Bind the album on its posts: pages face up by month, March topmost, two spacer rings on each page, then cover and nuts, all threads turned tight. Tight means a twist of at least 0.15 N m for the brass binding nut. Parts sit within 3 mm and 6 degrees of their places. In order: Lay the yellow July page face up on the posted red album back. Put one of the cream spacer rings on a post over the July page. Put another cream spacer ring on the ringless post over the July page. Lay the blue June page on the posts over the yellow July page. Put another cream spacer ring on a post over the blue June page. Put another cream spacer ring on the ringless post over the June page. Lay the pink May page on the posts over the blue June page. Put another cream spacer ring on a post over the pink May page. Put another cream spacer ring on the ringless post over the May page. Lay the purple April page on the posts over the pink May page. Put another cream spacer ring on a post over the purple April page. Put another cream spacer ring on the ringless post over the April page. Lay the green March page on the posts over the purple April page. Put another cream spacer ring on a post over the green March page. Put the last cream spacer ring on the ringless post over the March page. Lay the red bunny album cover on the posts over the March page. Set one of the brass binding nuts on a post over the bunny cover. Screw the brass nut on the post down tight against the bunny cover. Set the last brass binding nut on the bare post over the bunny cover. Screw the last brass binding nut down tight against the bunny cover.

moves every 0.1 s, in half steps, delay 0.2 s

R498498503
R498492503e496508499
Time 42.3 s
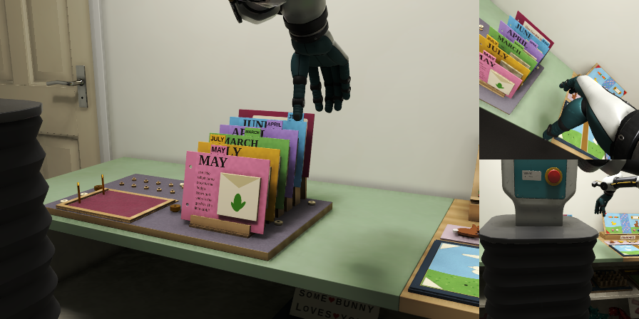C513 R531532472500600500547500588096t515488623i521606624m504606625r487607622l472604602e503481371

R498480503e494514501
R499470502e493512502
R497472500e493506502
R497484500e497504500
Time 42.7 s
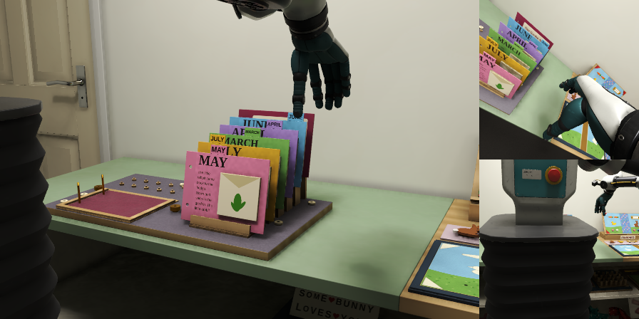C513 R531529472500600500547500589096t515488623i521606624m504606625r487607622l472604602e502483371

hold
hold
hold
hold
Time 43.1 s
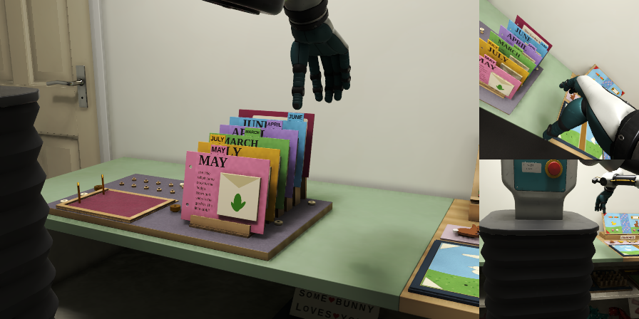C513 R531528471500600500547500588096t515488623i521606624m504606625r487607622l472604602e502484371

hold
R498496503 B501502501
B503508503
B507517507
B511527510
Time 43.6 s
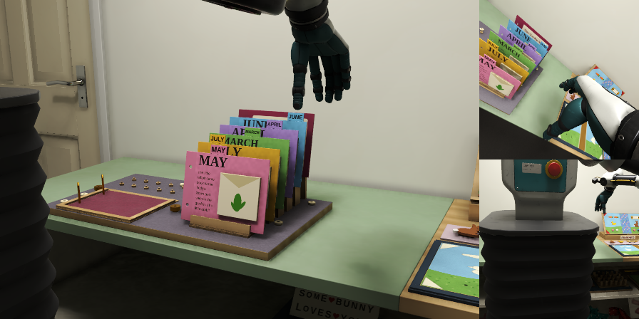C513 R531528472500600500546500589096t515488623i521606624m504606625r487607622l472604602e501484372

B514535514
B517543517
B519549519
B521555521
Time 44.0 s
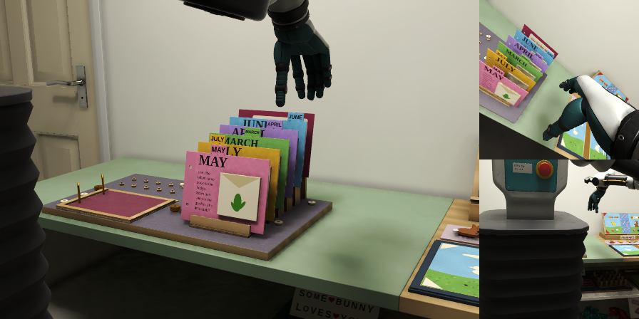C513 R520528486500600500543500590096t515488623i521606624m504606625r487607622l472604602e493484388

B523559523
B525564525
B525566526
B525568527
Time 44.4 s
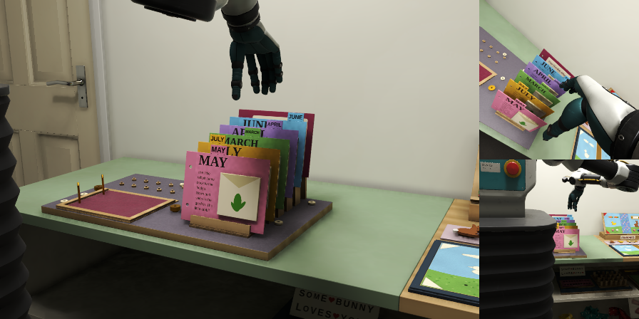C513 R496528518500600500537500593096t515488623i521606624m504606625r487607622l472604602e478484415

B526568527
B525565525
B525563524
B523559523
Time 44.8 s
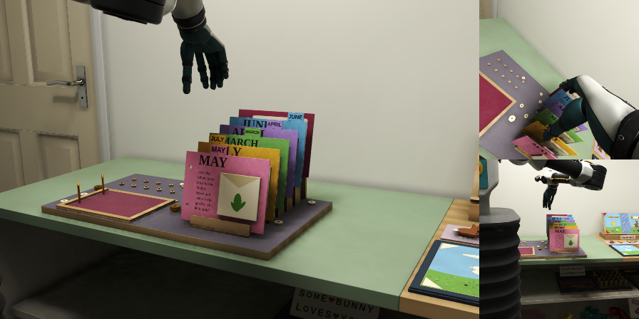C513 R471528545500600500530500595096t515488623i521606624m504606625r487607622l472604602e458484444

B521555522
B519549520
B516542517
B514535513
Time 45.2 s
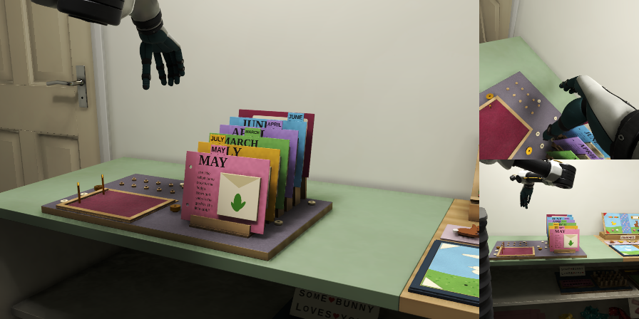C513 R446528570500600500524500597096t515488623i521606624m504606625r487607622l472604602e440484467

B510526510
B507518507
B503508504
hold
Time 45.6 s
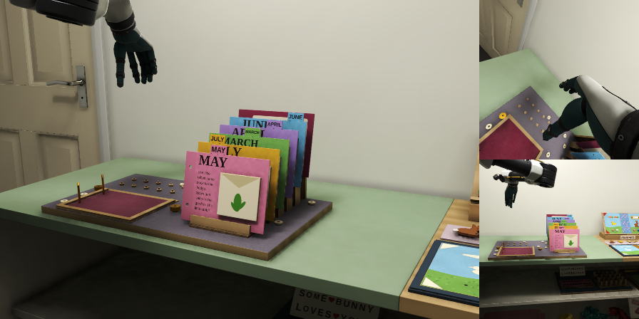C513 R430528584500600500520500598096t515488623i521606624m504606625r487607622l472604602e430483479

hold
hold
hold
hold
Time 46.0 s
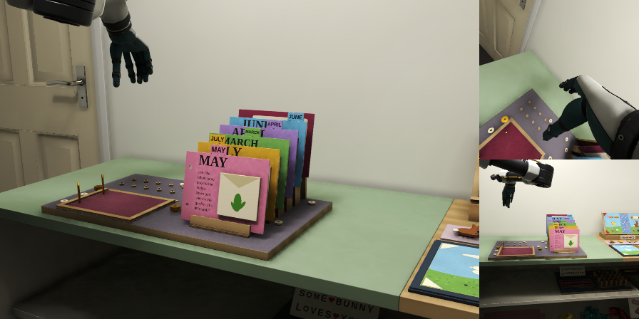C513 R430528584500600500520500598096t515488623i521606624m504606625r487607622l472604602e429484479

hold
hold
hold
hold
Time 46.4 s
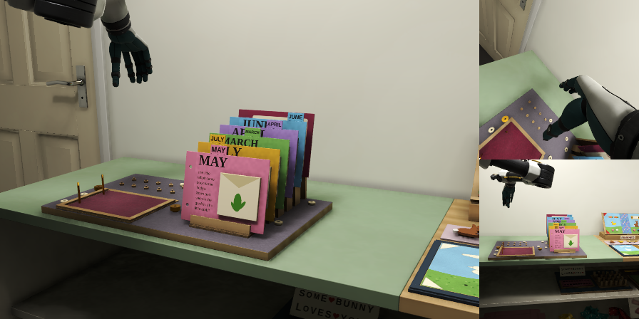C513 R429528584500600500520500598096t515488623i521606624m504606625r487607622l472604602e429484479

hold
Ri501500500r500487501l500497502
Ri502500500m501500500r500460494l502476507
Rm502500500r502439468l506444494
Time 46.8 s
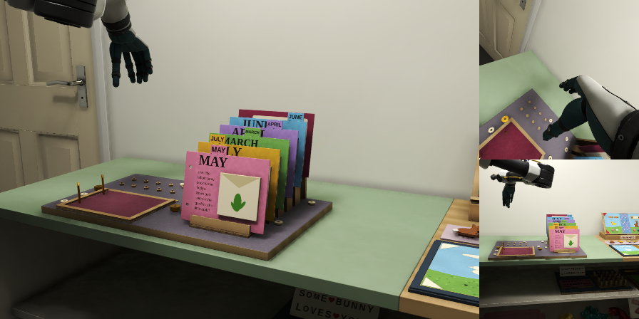C513 R429528584500600500520500598096t515488623i521606624m504606625r487606622l472604602e429484479

Ri502500500m502500500r503448451l507439465
Rr502474452l504461454
Rr501495473l502489464
Rl500500488
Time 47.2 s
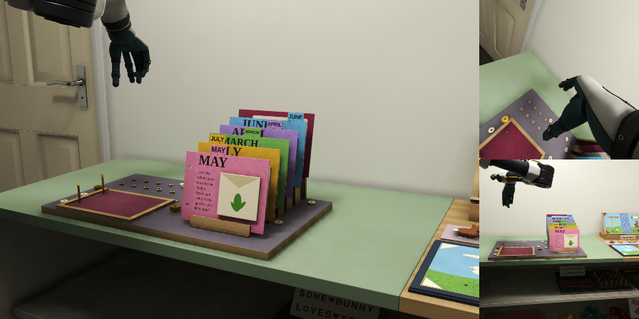C513 R429528584500600500520500598096t515488623i523605624m506606625r490541584l478541585e429484479

Rt500502501i500497501m500498500l501501494
R500504493496500492500t500512501i500485501m500488500r500500499
R506518479490502480500
R519536459481504465500t500513501i500489500m500488500
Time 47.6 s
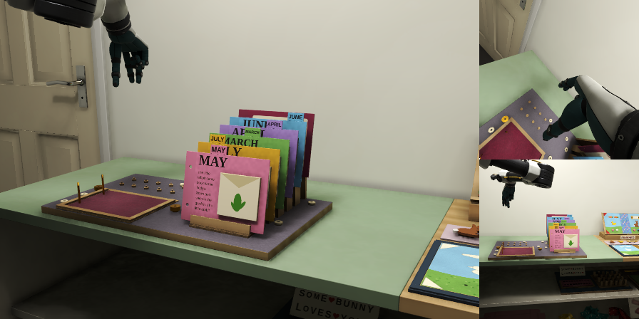C513 R429528584500600500520500598096t515489623i524604625m506605625r490540567l479539561e429484479

R532552442475504453500t500512500i500490500m500488500
R546560430471504445500t500513500i500489500m500488500
R554564426473504444500t500511500i500489500m500488500
R560568422471506445500t500511500i500489500m500488500
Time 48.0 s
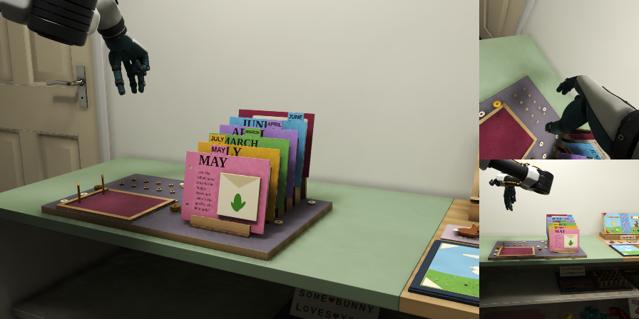C513 R435535575523596487523507597067t515506625i524586626m506589625r490540566l479539560e424497477

R561570421470506444500t500510500i500488500m500488500
R561570421470506444500t500509500i500487500m500488500
R561574421471504443500t500509500i500488500m500488500
R562572422471504443500t500510500i500493500m500490500
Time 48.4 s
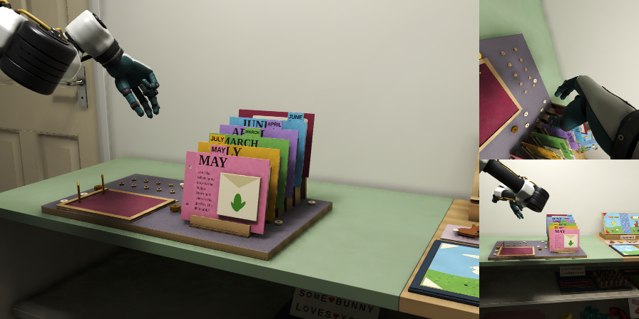C513 R448548560554578470530515594039t515519625i524571626m506574625r490540566l479539560e411517472

R561570423471504445500t500510500i500496500m500494500
R557566428473504449500t500504499i499496499m500497499
R551560436475504453500t500501500i500499500m500499500
R540548448479502461500t500504499i500497499m500497499
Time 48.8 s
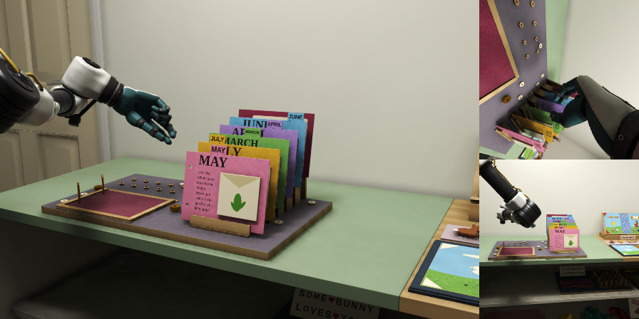C513 R461560544576548455540520589018t515530625i524562626m506562626r490540566l479539560e398527466

R532538459483502469500t501512497i499495498m500494498r500500497l500500498
R523524470489500479500t500501500i500500499m501500500r501500500l500500501
R516516482493500487500t500498501i500503501m500502501r500500501l500500501
R507506490496500492500l500500501
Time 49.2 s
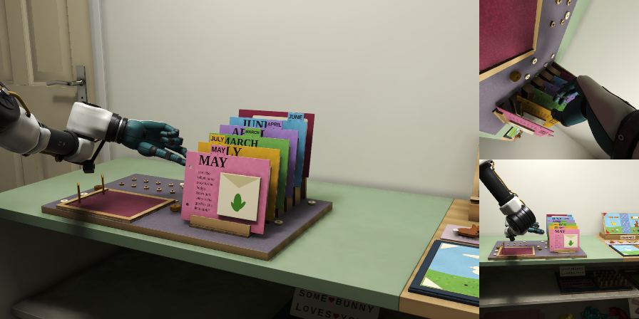C513 R469569533583522449547521586006t516537623i523557624m506558624r490540565l479539559e393530466

hold
hold
hold
hold
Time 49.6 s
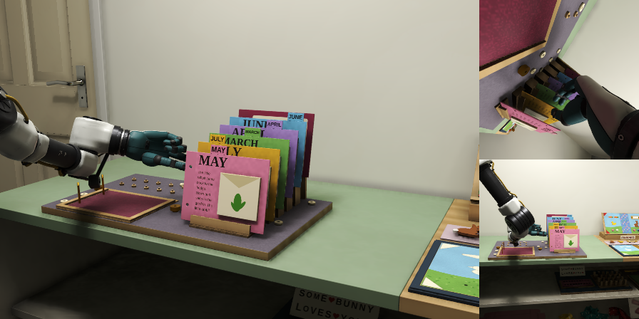C513 R470571531584517449548521585014t515532625i523562626m506561625r490540566l478539560e392531466

hold
R498494503
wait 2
R499496502
hold
